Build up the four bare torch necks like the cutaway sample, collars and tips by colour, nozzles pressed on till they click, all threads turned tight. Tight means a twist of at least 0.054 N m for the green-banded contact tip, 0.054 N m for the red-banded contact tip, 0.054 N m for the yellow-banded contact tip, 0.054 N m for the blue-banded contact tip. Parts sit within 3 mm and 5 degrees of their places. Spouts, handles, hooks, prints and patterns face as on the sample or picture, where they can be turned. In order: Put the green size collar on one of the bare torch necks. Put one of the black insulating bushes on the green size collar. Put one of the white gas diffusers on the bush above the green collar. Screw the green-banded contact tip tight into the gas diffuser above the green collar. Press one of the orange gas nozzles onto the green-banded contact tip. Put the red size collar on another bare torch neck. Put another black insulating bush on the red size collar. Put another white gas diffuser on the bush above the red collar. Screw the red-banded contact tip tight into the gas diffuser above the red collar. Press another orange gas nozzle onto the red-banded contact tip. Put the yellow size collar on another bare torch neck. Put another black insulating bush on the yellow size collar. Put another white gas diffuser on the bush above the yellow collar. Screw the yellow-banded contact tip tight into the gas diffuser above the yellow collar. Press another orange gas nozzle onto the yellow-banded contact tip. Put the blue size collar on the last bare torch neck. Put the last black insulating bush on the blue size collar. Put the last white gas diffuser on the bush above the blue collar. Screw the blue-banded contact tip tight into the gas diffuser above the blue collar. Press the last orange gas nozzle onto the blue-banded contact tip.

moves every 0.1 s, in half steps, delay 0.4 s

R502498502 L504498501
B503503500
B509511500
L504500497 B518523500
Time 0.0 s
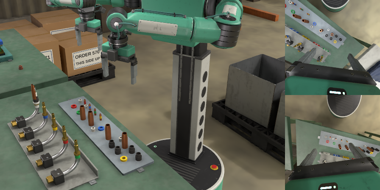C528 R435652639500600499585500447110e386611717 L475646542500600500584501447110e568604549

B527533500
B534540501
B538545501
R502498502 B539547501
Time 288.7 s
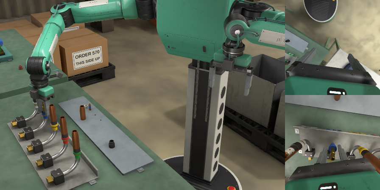C528 R391703579500600499577500437036e403622669 L568646519500600501585500447110e660608512

R502444502
R508426501
R519418495
R538432487
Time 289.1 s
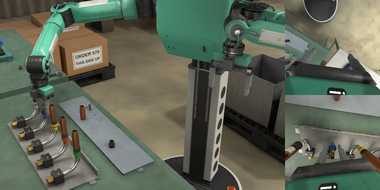C528 R391702579500600499577500437036e403622669 L568646519500600501585500447110e660608512

R563466477
R582500469
R591524466
R597536463500498500500e502514443
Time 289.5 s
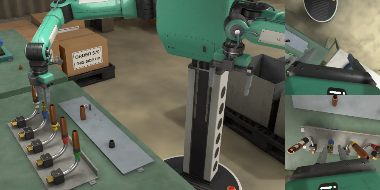C528 R393686578499600499577500437036e403618671 L568646519500600501585500447110e660608512

R597540465
R597538465
R595538465
R595538463
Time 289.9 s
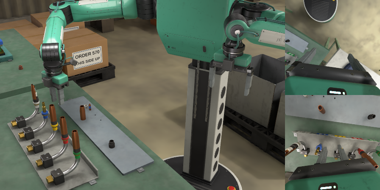C528 R411688571499600499577500437036e403619665 L568646519500600501585500447110e660608512

R597540463
R597540463
R595540465
R588540468
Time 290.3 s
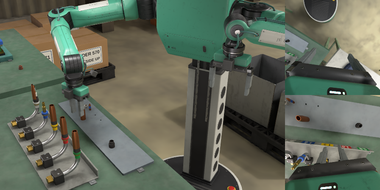C528 R432696562499600499578500437036e404623652 L568646519500600501585500447110e660608512

R574540473e529526436
R557540480
R538538487
R521532494
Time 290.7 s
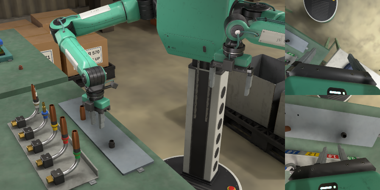C528 R452706554499600499578500437036e408630637 L568646519500600501585500447110e660608512

R506520499
R500510502
hold
hold
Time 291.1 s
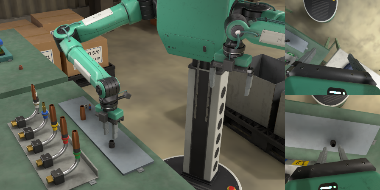C528 R464714549500600499578500437036e414636626 L568646519500600501585501447110e660608512

R500498502
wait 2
R500510502
R498522502
R498530502
R498532502
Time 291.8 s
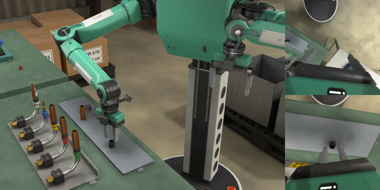C528 R464717549500600499578500437036e415638625 L568646519500600501585501447110e660608512

R500528502
R500518502
R500508502
hold
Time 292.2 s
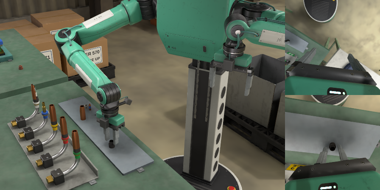C528 R464721549500600499578500437036e415640625 L568646519500600501585501447110e660608512

hold
hold
R498498502500500500464
hold
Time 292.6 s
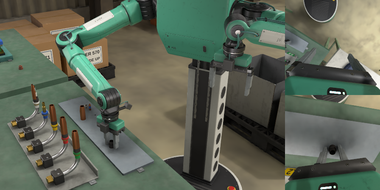C528 R464725549500600499578500437036e416642625 L568646519500600501585501447110e660608512

hold
hold
R500492502
R500482502
R493464505
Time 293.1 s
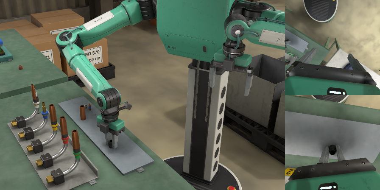C528 R464726549500600499578500437024e416642625 L568646519500600501585501447110e660608512

R480444512
R459432519
R436430528
R421438536
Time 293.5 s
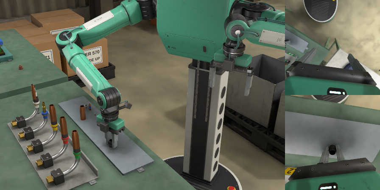C528 R464724549500600499578500437024e416641625 L568646519500600501585501447110e660608512

R412448540502502500500
R407454539
R405458539
R406458541
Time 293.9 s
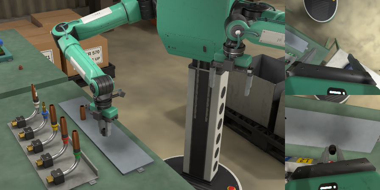C528 R455711553499600499578500437024e411634632 L568646519500600501585501447110e660608512

R406458541
R406458541
R405456539
R407458539
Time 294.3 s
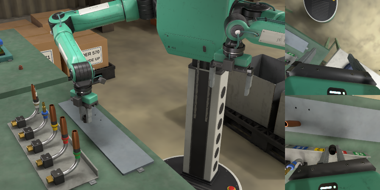C528 R435701561500600500577500437024e405626648 L568646519500600501585501447110e660608512

R410462540e497476541
R417470535e498476535
R428478531e500490522
R445492524e500498514
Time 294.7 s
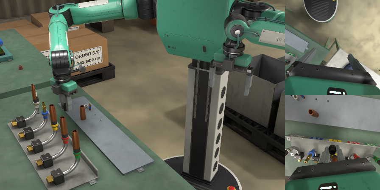C528 R414692570500600500577500437024e403621661 L568646519500600501585501447110e660608512

R464506516
R481512509
R495510505
R500506502
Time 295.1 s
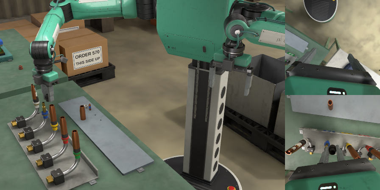C528 R396685577500600500577500437024e403617670 L568646519500600501585500447110e660608512

hold
hold
hold
hold
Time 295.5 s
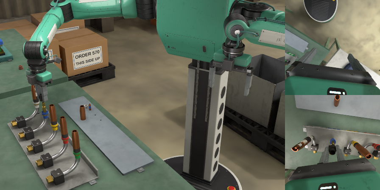C528 R391687580500600500577500437024e403617671 L568646519500600501585500447110e660608512

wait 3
R502498500
R502500500
R502504500
R500508500
R500508502
R502508502
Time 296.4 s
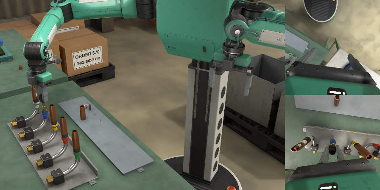C528 R391688579499600500577500437024e403617671 L568646519500600501585500447110e660608512

R502508502
R502510502
R502510502
R502508502
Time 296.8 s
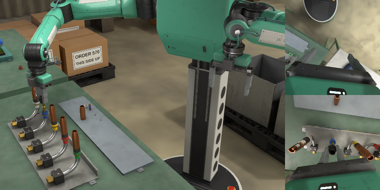C528 R391689579499600500577501437024e403618670 L568646519500600501585500447110e660608512

R500508502
R500508502
R502508502
R502508502
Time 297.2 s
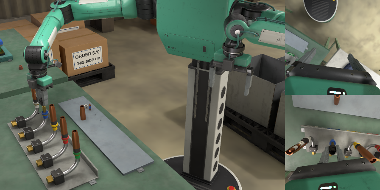C528 R391692579499600500577501437024e403619670 L568646519500600501585500447110e660608512

R500510502
R500510500
R502510502
R502508502
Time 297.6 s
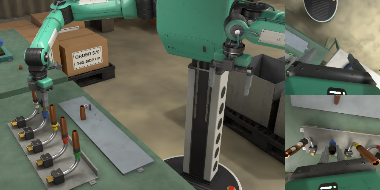C528 R391694579499600500577501437024e403619670 L568646519500600501585500447110e660608512

R500508502
R500508502
R502510502
R502510502
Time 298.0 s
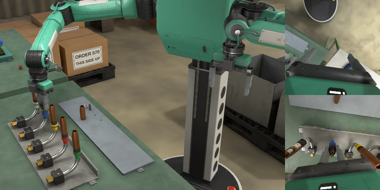C528 R391697579499600500577500437024e403620669 L568646519500600501585500447110e660608512

R500508500
R500508500
R500506502
R500504502
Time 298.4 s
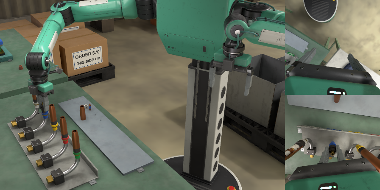C528 R391699579499600500577500437024e403621669 L568646519500600501585500447110e660608512

hold
hold
R500498502
hold
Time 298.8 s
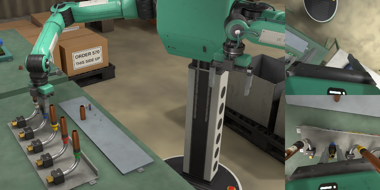C528 R391701579499600500577501437024e403622669 L568646519500600501585500447110e660608512

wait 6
R502498502500500500510
R502498502500500500509
hold
hold
R502496502
R500488502
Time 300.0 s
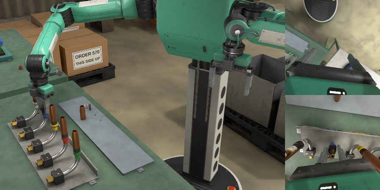C528 R391701579499600500577501437034e403622669 L568646519500600501585500447110e660608512

R502476502
R505454507
R511438516
R522440533500506500500
R535458549500512500500
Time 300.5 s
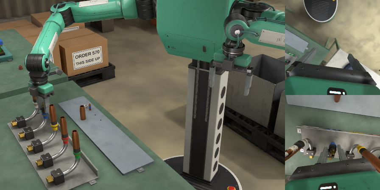C528 R391700579500600500577501437033e403621669 L568646519500600501585500447110e660608512

R543486557500522500500
R545510561500532500500
R543528561500536498500
R543534559500536498500
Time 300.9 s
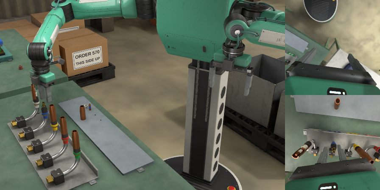C528 R394688584499600500575500434033e403618674 L568646519500600501585500447110e660608512

R543536557500536500500
R543536557500536500500
R543536557500534500500
R543536557500534500500
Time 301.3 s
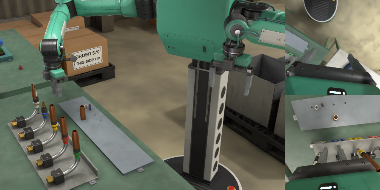C528 R403691597500600500558500419033e405617687 L568646519500600501585500447110e660608512

R541536558500536498500
R541538558500536498500
R540540556500536500500
R540540554500534500500
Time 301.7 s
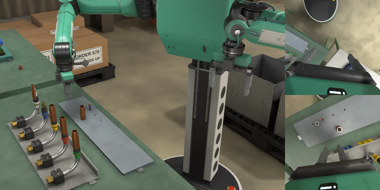C528 R412700609499600499535500406033e408617697 L568646519500600501585500447110e660608512

R535542549500526500500
R530542541500518500500
R521536529
R513528516
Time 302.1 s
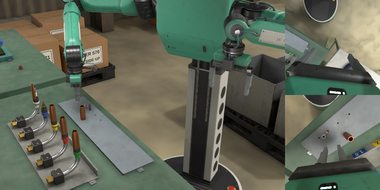C528 R421708621499600499508499400033e411616705 L568646519500600501585500447110e660608512

R505518505500500500500
R502510502
R502504502
hold
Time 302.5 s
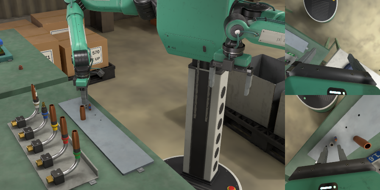C528 R426717628499600499497499400033e413615708 L568646519500600501585500447110e660608512

hold
hold
hold
R500506500
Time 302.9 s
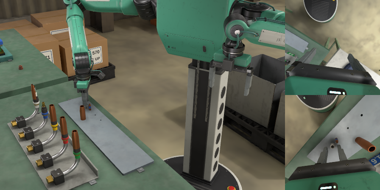C528 R427719629500600499497499400033e412616708 L568646519500600501585500447110e660608512

R500514500
R502520502
R502522502
R502518502
R502512502
R500506502
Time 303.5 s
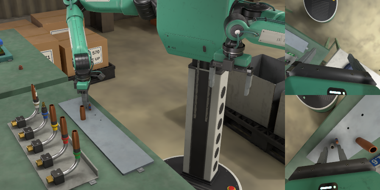C528 R426721628500600499497499400033e412617707 L568646519500600501585500447110e660608512

hold
hold
hold
R502498500500500500467
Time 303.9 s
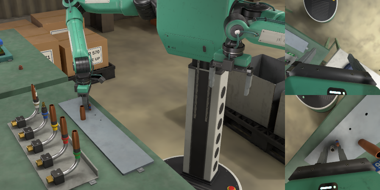C528 R427725629500600499497499400033e411619705 L568646519500600501585500447110e660608512

hold
hold
hold
R500492502
R500480502
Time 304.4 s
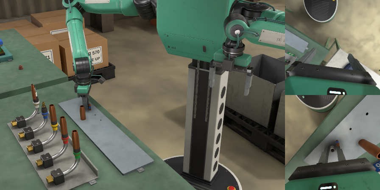C528 R427726629500600499497499400017e411619705 L568646519500600501585500447110e660608512

R497462494
R491442481
R480432469500494500500
R470432457500484500500
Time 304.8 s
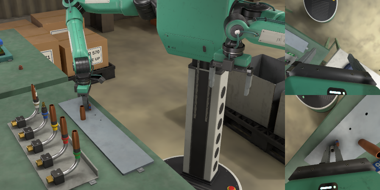C528 R426725629500600500497500400016e411619705 L568646519500600501585500447110e660608512

R462440448500474500500e487498472
R462450444500466500500e484498464
R462456444500462502500
R462462446500462502500
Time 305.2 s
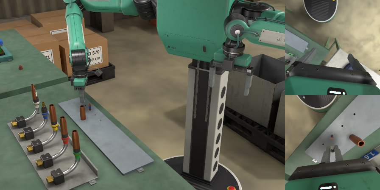C528 R423712624500600499501499400016e412616707 L568646519500600501585500447110e660608512

R460462444500462500500
R460462444500462500500
R462462444500462502500
R462462444500462502500
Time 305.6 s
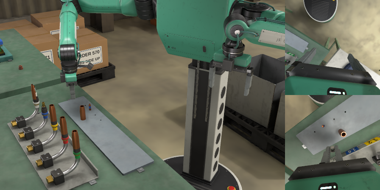C528 R414702611499600500526500403016e409616701 L568646519500600501585500447110e660608512

R460462444500462500500
R459464442498464500500
R461466442498466500500
R462470444500470502500
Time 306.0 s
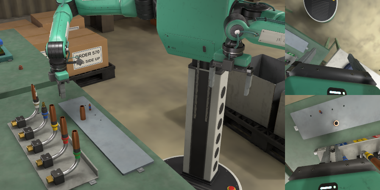C528 R405694599499600500552500415016e406617691 L568646519500600501585500447110e660608512

R465482449500478502500
R473498460
R484508478e497498472
R495510493
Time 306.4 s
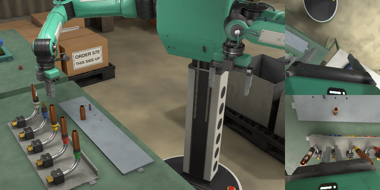C528 R396687586500600500573500431016e404617680 L568646519500600501585500447110e660608512

R500504500
R502500502500498500500
hold
hold
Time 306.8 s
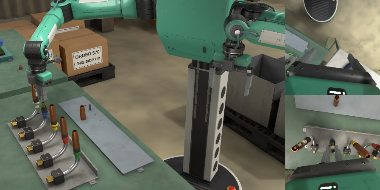C528 R391687579499600500577500437016e403617671 L568647519500600501585500447110e660609512

hold
hold
hold
hold
R500498502
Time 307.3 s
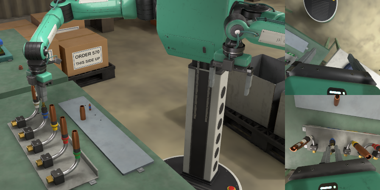C528 R391688579499600500578500437016e403617671 L568646519500600501585500447110e660609512

R501500504
R501500504
hold
R502502502
R502506502
R500510502
R500510502
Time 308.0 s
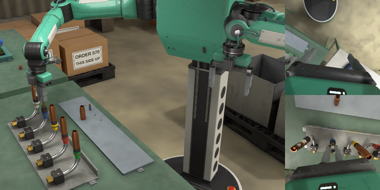C528 R391688579499600500578500437016e403617671 L568646519500600501585500447110e660609512

R502508502
R502514502
R500500500
hold
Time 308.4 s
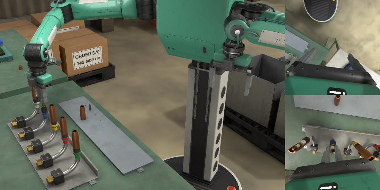C528 R391690579499600500578500437016e403618671 L568646519500600501585500447110e660609512

hold
R503498504
hold
hold
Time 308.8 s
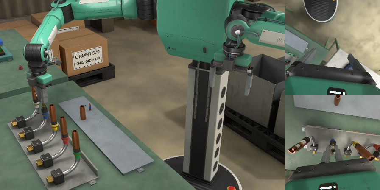C528 R391690579499600500578500437016e403618671 L568646519500600501585500447110e660609512

hold
R504498501
R506498499
hold
R502500500
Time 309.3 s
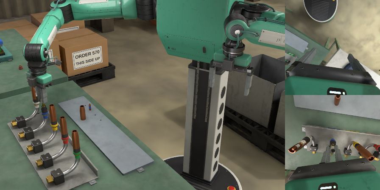C528 R391690579499600500578500437016e403618671 L568646519500600501585500447110e660609512

R500500500
hold
R500502500
R500504502
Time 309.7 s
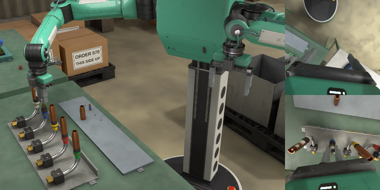C528 R391690579499600500578500437016e403618671 L568646519500600501585500447110e660609512

R500506502
R500510502
R500514502
R500518502
R500500502
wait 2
